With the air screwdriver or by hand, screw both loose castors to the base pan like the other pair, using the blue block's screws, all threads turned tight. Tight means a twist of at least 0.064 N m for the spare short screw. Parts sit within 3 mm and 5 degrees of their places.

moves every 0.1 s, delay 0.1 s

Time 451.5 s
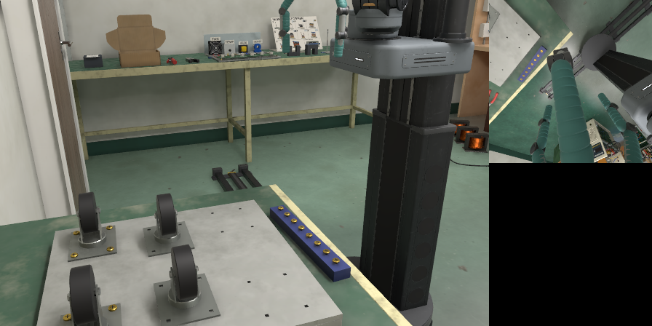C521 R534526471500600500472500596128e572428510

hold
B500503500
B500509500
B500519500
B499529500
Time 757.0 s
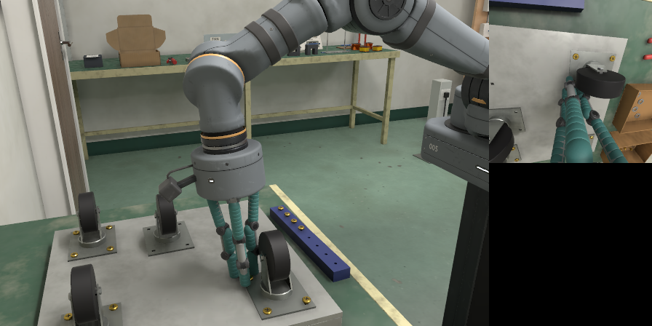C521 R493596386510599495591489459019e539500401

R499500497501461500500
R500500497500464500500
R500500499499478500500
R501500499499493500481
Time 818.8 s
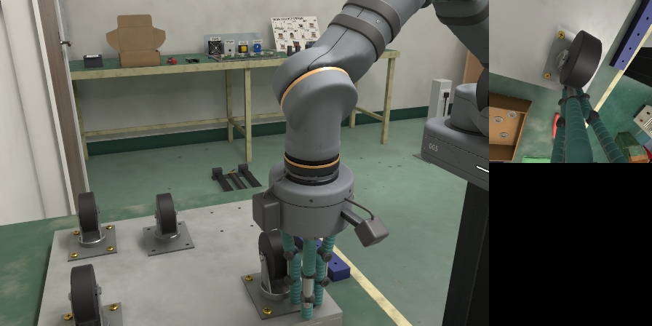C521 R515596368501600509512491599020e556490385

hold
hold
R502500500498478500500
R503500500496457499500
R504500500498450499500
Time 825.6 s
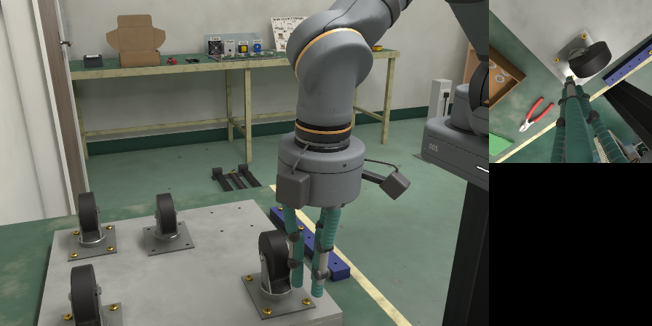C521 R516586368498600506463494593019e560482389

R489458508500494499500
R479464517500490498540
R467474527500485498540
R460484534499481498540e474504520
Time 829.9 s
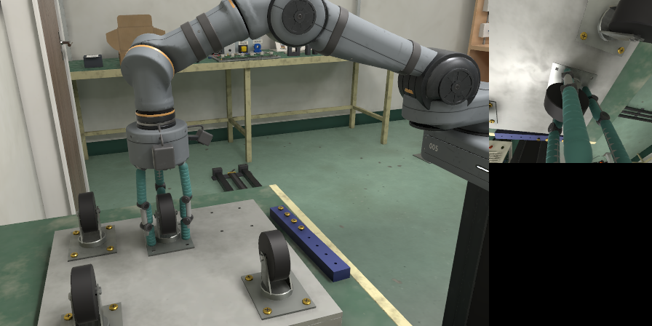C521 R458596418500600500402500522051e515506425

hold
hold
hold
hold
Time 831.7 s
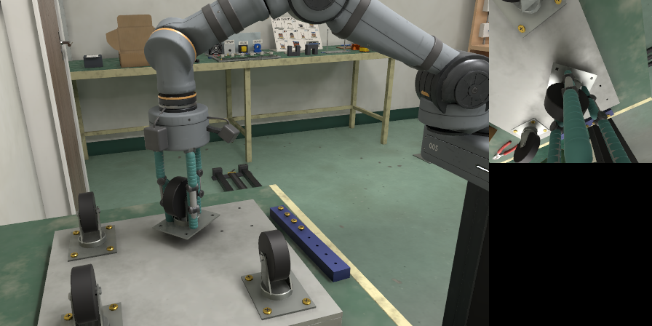C521 R468591424500600500460500592046e523497425

R516499509501546500500e515496498
R516499509501546499500
R517499509500545499500
R517499509500545500500
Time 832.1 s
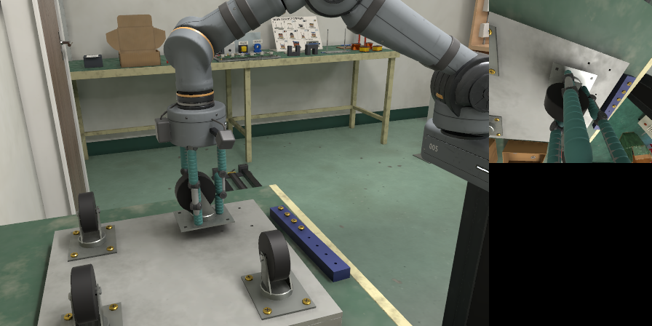C521 R475590428500600500529500596046e529495424

R517499509501546500500
R516499509501546500500
R516500509500545499500
R516500510500545499500
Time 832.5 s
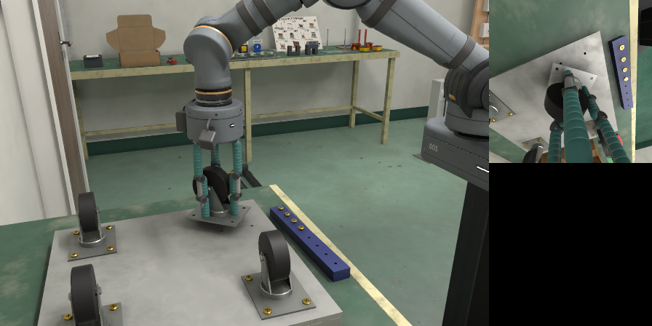C521 R482590431500600500578500562046e535492425

R516499509500545500500
R516499508501542500500e514499500
R512499506501532500500
R508500504500522499500
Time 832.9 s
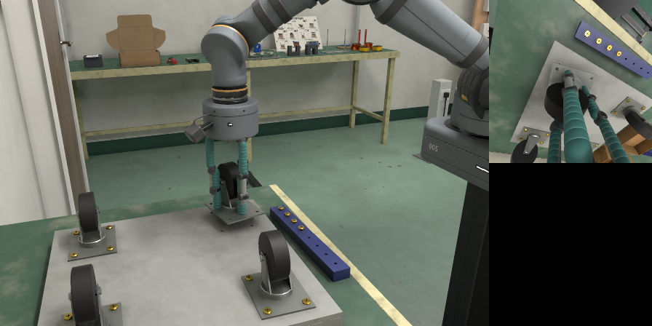C521 R489590435500600500600500494046e541491426

R504501503500512499500
R501502502
R500503500500501500500
R500504499
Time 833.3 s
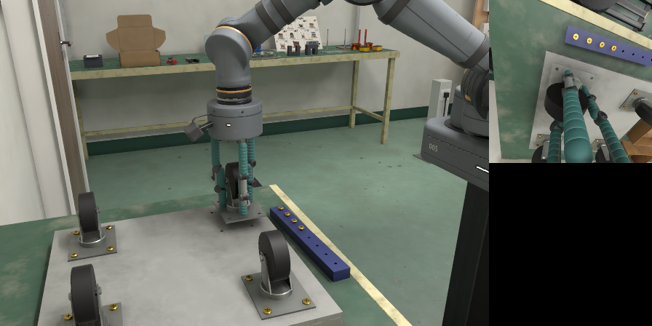C521 R491591436501600500598499478046e543491426

R500504500
R500502500
R500501500
hold
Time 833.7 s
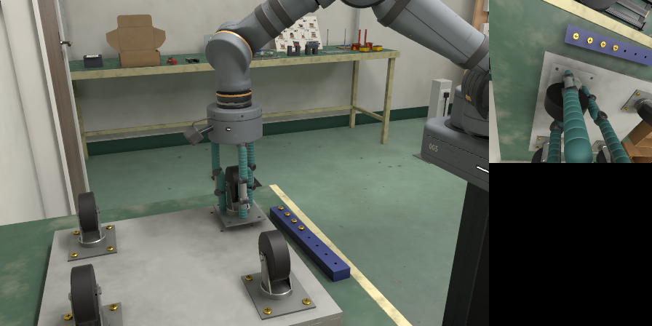C521 R491593436501600500598499478046e542492427

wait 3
R500500500
R499500500
R496502499
R494503498
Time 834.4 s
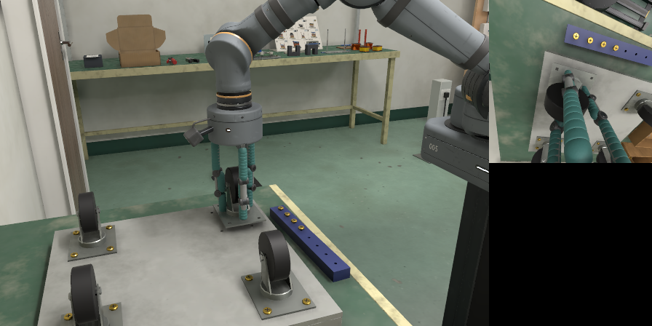C521 R491593436500600500598499478046e542492427

R493503498
R493503498
R496502499500499501500
R498502499
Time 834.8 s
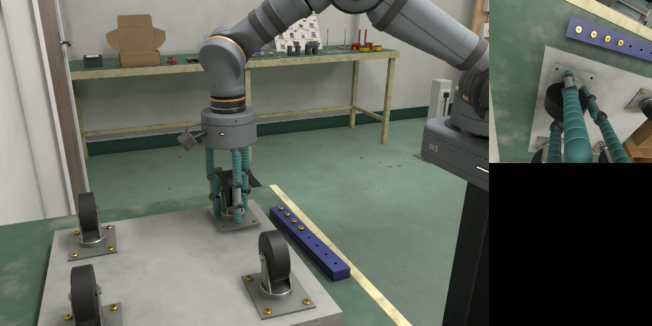C521 R488595435501600500598499478046e539494426

R499502500
hold
R500501500
hold
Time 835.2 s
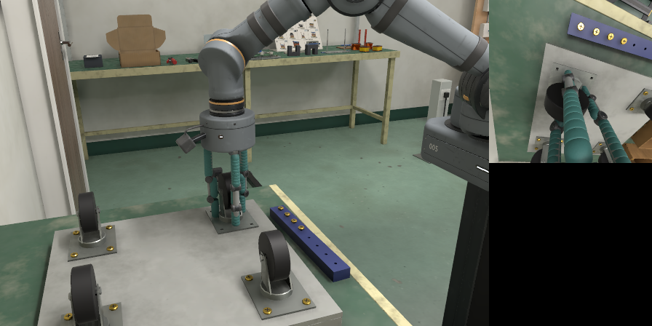C521 R487596435500600500598500479046e539495426

hold
hold
hold
R500501500500501500520
hold
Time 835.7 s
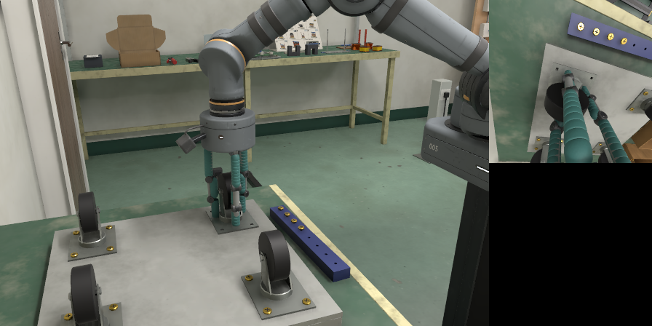C521 R487596435500600500598500479046e539495426

hold
hold
R500501500
hold
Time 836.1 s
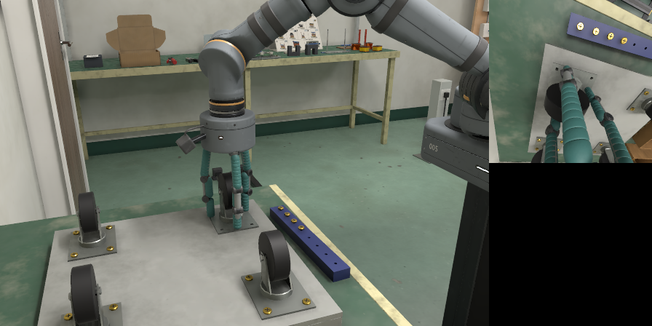C521 R487596435500600500598500478066e539495426

R500499500
R500497500
R500489500
R500478500
R500468500
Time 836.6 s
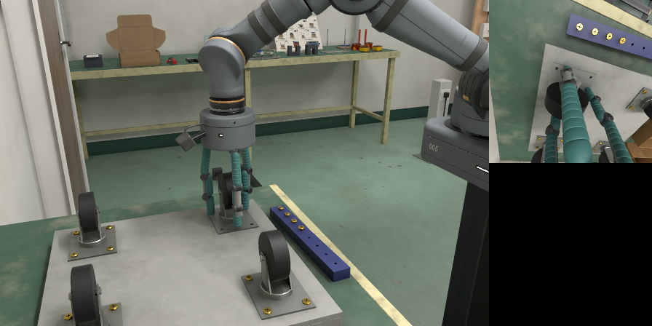C521 R487594435500600500598500478066e539494426

R500462500
R500459500500499499500
R502459500
R510465498500498499460
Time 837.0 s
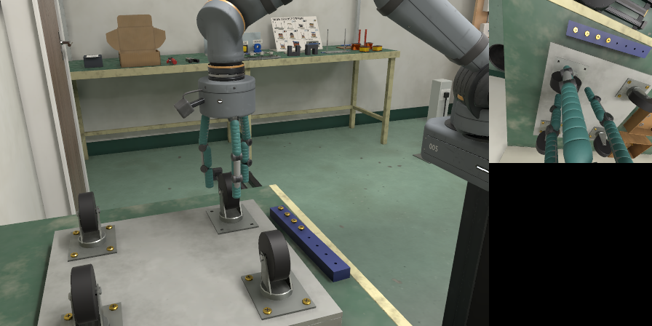C521 R487578435500600500598500479066e543486426

R521474495500495500460
R534484492500492500460
R546494489500489499460
R550505488500488499500
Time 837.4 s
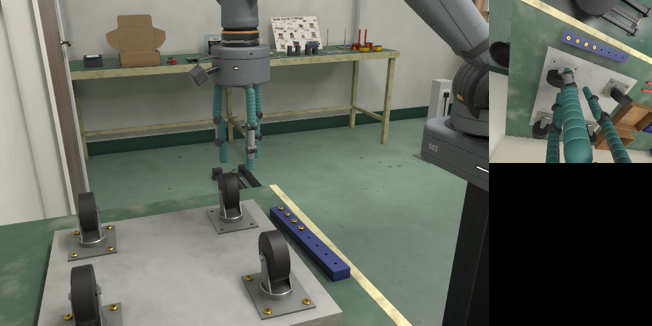C521 R496566433499600500599501486052e553478424

R549516488500488499500
R540526491500490499500
R527533494500494499500
R514537497500497499500e499511498
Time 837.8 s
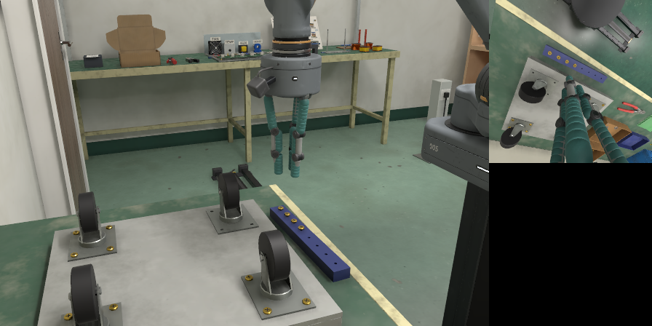C521 R516572428499600500600501503020e569472420

R505538499
R501534500
R500527500
R500518500
